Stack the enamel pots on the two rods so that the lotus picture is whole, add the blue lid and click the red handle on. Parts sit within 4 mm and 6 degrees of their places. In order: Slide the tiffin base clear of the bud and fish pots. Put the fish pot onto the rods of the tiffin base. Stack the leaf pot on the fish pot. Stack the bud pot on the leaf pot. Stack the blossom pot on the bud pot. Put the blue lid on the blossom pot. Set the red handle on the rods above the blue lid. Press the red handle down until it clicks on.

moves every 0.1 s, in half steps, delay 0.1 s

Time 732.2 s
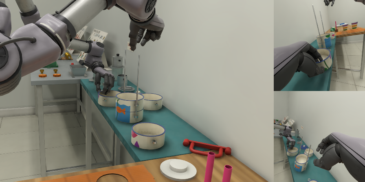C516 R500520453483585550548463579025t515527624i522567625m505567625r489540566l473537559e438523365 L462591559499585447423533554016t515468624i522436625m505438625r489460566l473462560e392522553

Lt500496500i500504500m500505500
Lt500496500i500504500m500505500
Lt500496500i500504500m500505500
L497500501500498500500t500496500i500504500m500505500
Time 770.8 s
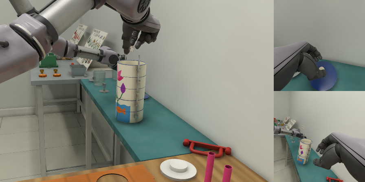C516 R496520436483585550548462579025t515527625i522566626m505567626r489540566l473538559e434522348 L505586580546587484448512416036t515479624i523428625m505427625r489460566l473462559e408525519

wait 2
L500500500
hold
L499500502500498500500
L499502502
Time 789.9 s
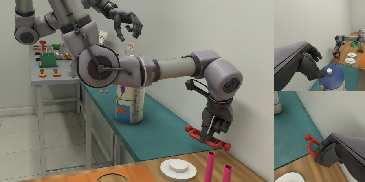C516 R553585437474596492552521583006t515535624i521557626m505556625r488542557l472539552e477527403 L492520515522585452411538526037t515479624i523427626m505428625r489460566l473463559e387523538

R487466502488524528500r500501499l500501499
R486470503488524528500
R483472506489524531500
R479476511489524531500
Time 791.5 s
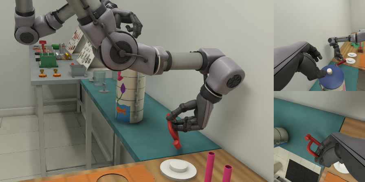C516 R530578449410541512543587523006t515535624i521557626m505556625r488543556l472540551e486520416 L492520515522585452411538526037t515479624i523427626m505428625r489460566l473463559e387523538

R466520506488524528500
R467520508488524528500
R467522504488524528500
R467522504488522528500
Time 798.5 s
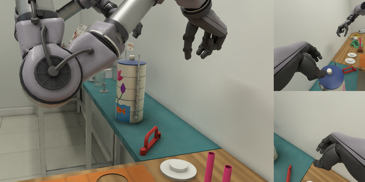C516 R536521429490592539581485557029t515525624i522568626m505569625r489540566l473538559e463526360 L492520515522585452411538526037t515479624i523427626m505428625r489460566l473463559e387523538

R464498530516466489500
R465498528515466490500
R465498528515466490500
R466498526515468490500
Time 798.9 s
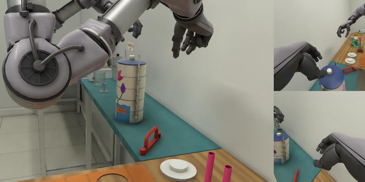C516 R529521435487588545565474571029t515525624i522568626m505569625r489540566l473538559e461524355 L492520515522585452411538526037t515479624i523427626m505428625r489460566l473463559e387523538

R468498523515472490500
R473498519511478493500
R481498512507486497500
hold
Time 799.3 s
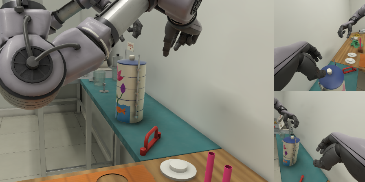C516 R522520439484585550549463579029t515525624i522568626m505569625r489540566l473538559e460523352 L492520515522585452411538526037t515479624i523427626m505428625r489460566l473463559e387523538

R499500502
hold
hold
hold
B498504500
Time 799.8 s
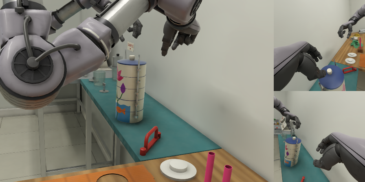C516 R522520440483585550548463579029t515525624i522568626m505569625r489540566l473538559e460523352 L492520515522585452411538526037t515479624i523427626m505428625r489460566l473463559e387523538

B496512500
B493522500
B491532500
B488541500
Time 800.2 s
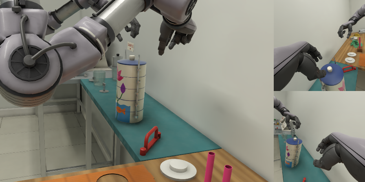C516 R518520445483585550548463579029t515525624i522568626m505569625r489540566l473538559e454523359 L488520520522585452411538526037t515479624i523427626m505428625r489460566l473463559e381523545

B486548500
B484554500
B483558499
B482562499
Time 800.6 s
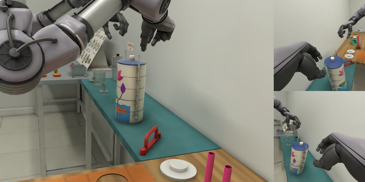C516 R506520460483585550548463579029t515525624i522568626m505569625r489540566l473538559e444523372 L476520535522585452411538526037t515479624i523427626m505428625r489460566l473463559e371523558

B481564500
B480567500
B480567500
B481567500
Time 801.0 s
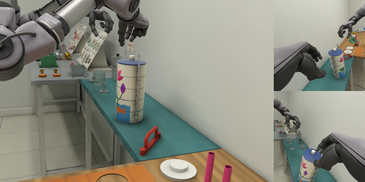C516 R486520485483585550548463579029t515525624i522568626m505569625r489540566l473538559e422523401 L457520560522585452411538526037t515479624i523427626m505428625r489460566l473463559e349523587

B481563500
B482560499
R498500499 B484554499
B486549500
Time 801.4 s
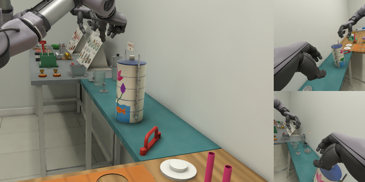C516 R471520505483585550548463579029t515525624i522568626m505569625r489540566l473538559e409523417 L441520580522585452411538526037t515479624i523427626m505428625r489460566l473463559e336522603

B488541500
B490534500
B493525500
B495516500
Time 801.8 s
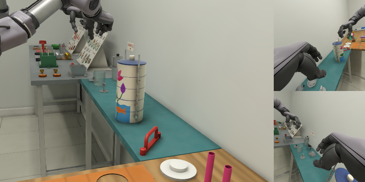C516 R459520520483585550548463579029t515525624i522568626m505569625r489540566l473538559e397523432 L430520596522585452411538526037t515479624i523427626m505428625r489460566l473463559e324522619

hold
hold
hold
hold
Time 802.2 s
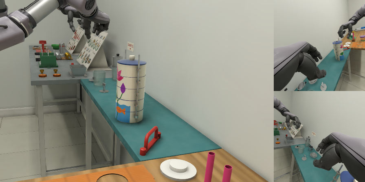C516 R456520523483585550548463579029t515525624i522568626m505569625r489540566l473538559e394523435 L427520598522585452411538526037t515479624i523427626m505428625r489460566l473463559e322523622

hold
hold
hold
R503506490498506499500
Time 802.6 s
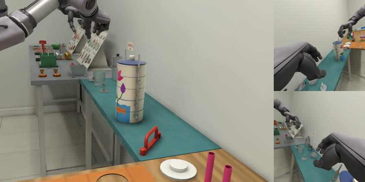C516 R456520523483585550548463579029t515525624i522568626m505569625r489540566l473538559e395523435 L427520598522585452411538526037t515479624i523427626m505428625r489460566l473463559e322523622

R511516478497512498500
R517528459495520497500
R524540444492530498500
R526546437492534498500
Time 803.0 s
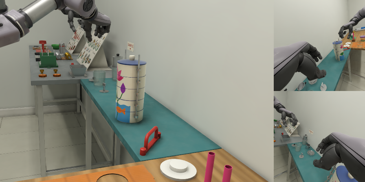C516 R459523519488586550555464576029t515525624i522568626m505569625r489540566l473538559e392520429 L427520599522585452411538526037t515479624i523427626m505428625r489460566l473463559e322522622

R529548436490536497500
R532548435490538494500
R531548437491538495500
R532552435490538497500
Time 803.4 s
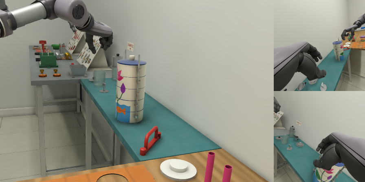C516 R466533505503589545572467561029t515525624i522568626m505569625r489540566l473538559e384513419 L427520599522585452411538526037t515479624i523427626m505428625r489460566l473463559e322522622

R534550436489538496500
R536552435489540496500
R539552439490540497500
R542552441491538495500
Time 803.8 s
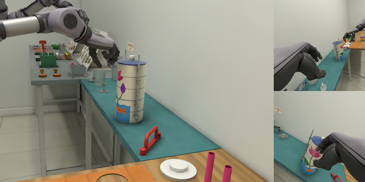C516 R474544491517592536585468542029t515525624i522568626m505569625r489540566l473538559e376514420 L427520599522585452411538526037t515479624i523427626m505428625r489460566l473463559e322522622

R547550444490538494500
R551550446489540496500
R554548448489540496500
R555546451489538496500
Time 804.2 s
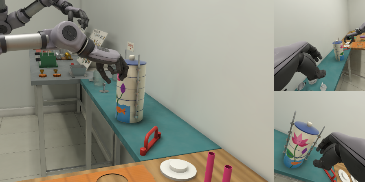C516 R485556477529593522593468516029t515525624i522568626m505569625r489540566l473538559e374522432 L427520599522585452411538526037t515479624i523427626m505428625r489460566l473463559e322523622

R557548452490540497500
R560548454490540497500
R560548454489540496500
R560546454489538496500
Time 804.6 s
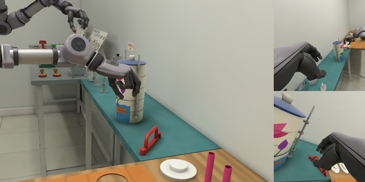C516 R496565467534594508594466495029t515525624i522568626m505569625r489540566l473538559e378527441 L427520599522585452411538526037t515479624i523427626m505428625r489460566l473463559e322523622

R560546454491538495500
R561544457491538495500
R554540460490534497500
R541532471492526498500
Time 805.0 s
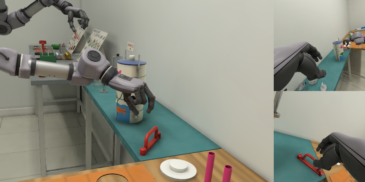C516 R510575456537592490587461470029t515525624i522568626m505569625r489540566l473538559e393530453 L427520599522585452411538526037t515479624i523427626m505428625r489460566l473463559e322523622

R527518481495518497500
R512510491
hold
hold
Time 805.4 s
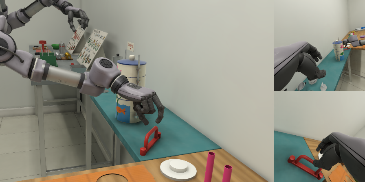C516 R515579452537591483583459463029t515525624i522568626m505569625r489540566l473538559e398530456 L427520599522585452411538526037t515479624i523427626m505428625r489460566l473463559e322523622

hold
R500506500
R500516500500502500500t500502500i500498500m500498500
R500530500t500505500i499494500m500495500
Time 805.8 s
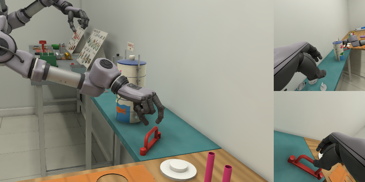C516 R515580452537591483583459462028t515525624i522568626m505568625r489540566l473538559e398530456 L427520599522585452411538526037t515479624i523427626m505428625r489460566l473463559e322523622

R502536501t500505500m500495500
R503532499t500505500i499494500m500495500
R501522498t500505500i499494500m500495500
Rt500504500i499494500m500495500
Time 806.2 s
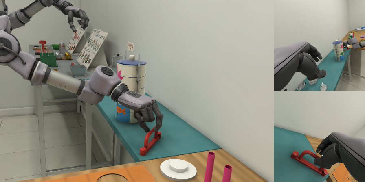C516 R515586452537591483583459462018t515530624i522562626m505563625r489540566l473538559e400530458 L427520599522585452411538526037t515479624i523427626m505428625r489460566l473463559e322523622

Rt500505500i499494500m500495500
R500500500t500505500i499493500m500495500
Rt501500500i500499499m500495500
Rt501504499i500496498m500498499
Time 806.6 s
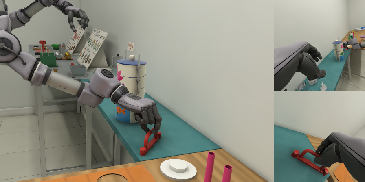C516 R515587452537591483583459462009t515533625i521557627m505558626r489540566l473538559e400530458 L427520599522585452411538526037t515479624i523427626m505428625r489460566l473463559e322523622

Rt501510497i500494497m500497498r500500499l500500499
Rt501515495i499492497m500496497r500500497l500500497
Rt501515495m500495497
R500498500i499491497r500500497
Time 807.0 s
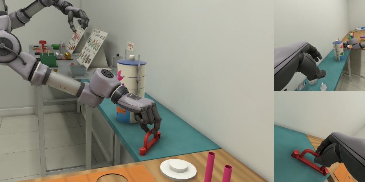C516 R515588452537591483583459462008t515534625i521556626m505557625r489540565l473538558e400530458 L427520599522585452411538526037t515479624i523427626m505428625r489460566l473463559e322523622

R502484501500496500500m500494497r500500497l500500498
R503466502500492500500l500500498
R507438509500484500500r500500497l500500498
R509418517500478500500r500501497l500501498
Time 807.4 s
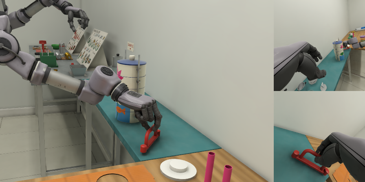C516 R515584452538591484584459464007t514534624i521556626m505557625r489540561l473538555e399530456 L427520599522585452411538526037t515479624i523427626m505428625r489460566l473463559e322523622

R513402529500476500500
R512402538499474502500t502514496r500501498l500501498
R512400547500472500500
R507404546500472500500r500501498l500501498
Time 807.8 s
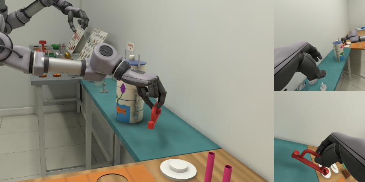C516 R518565458540591491589459479007t514534624i521556626m505557625r488541558l473539553e397529451 L427520599522585452411538526037t515479624i523427626m505428625r489460566l473463559e322522622

R502404550500472500500
R500402554500472500500
R497406552500474500500
R491406553500474500500
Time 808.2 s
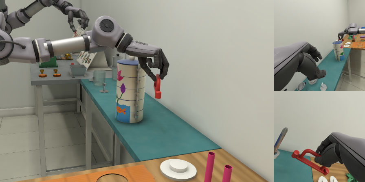C516 R518544469541591499591459498007t514534625i521556626m505557625r488542556l472540551e400527449 L427520599522585452411538526037t515479624i523427626m505428625r489460566l473463559e322523622

R485406556500472500500
R479410558502472501500
R473418561501472503500
R465426566500472500500
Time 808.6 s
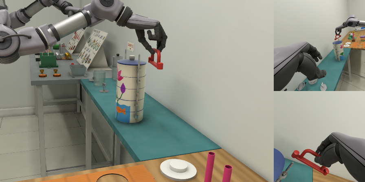C516 R515524481540591507590459516007t514534625i521556626m505557625r488542556l472540551e405525448 L427520599522585452411538526037t515479624i523427626m505428625r489460566l473463559e322523622

R456446569500476500500
R448466571502478501500
R443490571502482501500
R443508564502488501500
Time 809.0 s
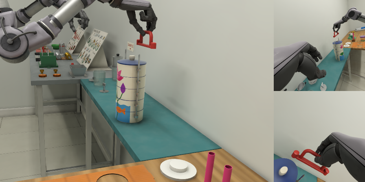C516 R504512498538591515585459534007t514534625i521556626m505557625r488542556l472540551e405529461 L427520599522585452411538526037t515479624i523427626m505428625r489460566l473463559e322523622

R452518548
R470516531
R486510512
R495502504
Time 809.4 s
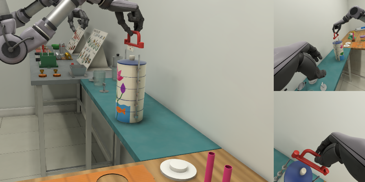C516 R496515507537591517584459537007t514534625i521556626m505557625r488542556l472540551e398532474 L427520599522585452411538526037t515479624i523427626m505428625r489460566l473463559e322523622

hold
hold
R503504499
R505510499501502503500
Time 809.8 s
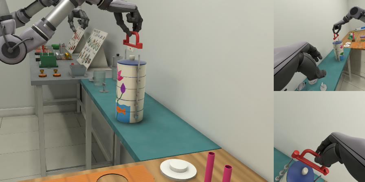C516 R495515507537591517584459537007t514534625i521556626m505557625r488542556l472540551e398533475 L427520599522585452411538526037t515479624i523427626m505428625r489460566l473463559e322523622

R505516499502504504500
R504520500502504504500
R502520501
R502518501500502500500
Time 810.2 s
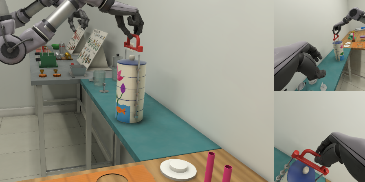C516 R496518507536592517585461535007t514534625i521556626m505557625r488542556l472540551e397533475 L427520599522585452411538526037t515479624i523427626m505428625r489460566l473463559e322523622

R500516500
R500516500
R500512500t503515495m500495498r500501500l500501499
R500506500
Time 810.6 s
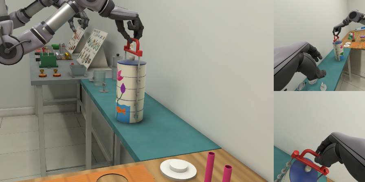C516 R496522507536592517586461534007t514534625i521556626m505557625r488542556l472540551e395533475 L427520599522585452411538526037t515479624i523427626m505428625r489460566l473463559e322523622

R500502500
hold
hold
Rt501507498i500496499m500497499
Rt499500500i500499500m500499500
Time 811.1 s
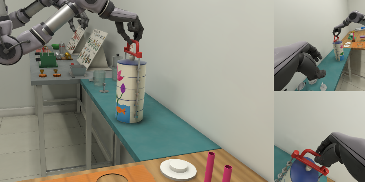C516 R496523507536592517586461534007t515535624i521556626m505557625r488543556l472541550e394533475 L427520599522585452411538526037t515479624i523427626m505428625r489460566l473463559e322523622

Rt500499500i500501500m500501500
hold
Rt501500500i500501500m500502500
Ri500502500
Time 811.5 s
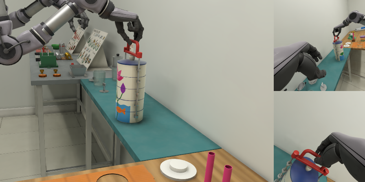C516 R496523507536592517586461534011t514532625i521557626m505558625r488543556l472541550e394533475 L427520599522585452411538526037t515479624i523427626m505428625r489460566l473463559e322523622

Rt500497500i500504500m500504500
Rt500496500
Rt500496499
Rt500499500
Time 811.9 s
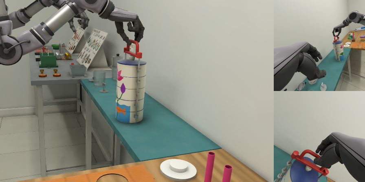C516 R496523507536592517586461534018t515529625i522561626m505562625r488543556l472541550e394533475 L427520599522585452411538526037t515479624i523427626m505428625r489460566l473463559e322523622

R500496500t500499500i500504500m500502500r500498504l500499504
R498486499t500497500i501507499m500505500r500497506l501498506
R497470498t500496500i501507500m500507500r500497507l500499505
R495456497r500499506l500499504
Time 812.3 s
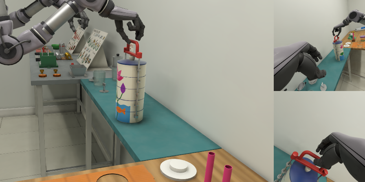C516 R496521507536592517585461534024t515527625i522566625m505565625r489541560l473539555e395533475 L427520599522585452411538526037t515479624i523427626m505428625r489460566l473463559e322523622

R495454497i500502500r500500504l500499504
R497464498
R497480498r500500501
R498492499r500500501
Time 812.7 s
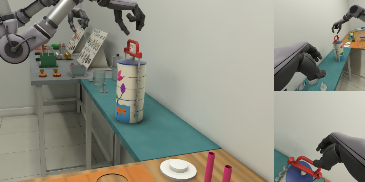C516 R495512506536592517585461534030t515524625i522569625m505569625r489540565l473538559e400532476 L427520599522585452411538526037t515479624i523427626m505428625r489460566l473463559e322523622

hold
hold
Rt501500500i500501500
Rt515507500i501510501m500505502r500500501
Rt540525492i503535497m500523504r500499516l500499506
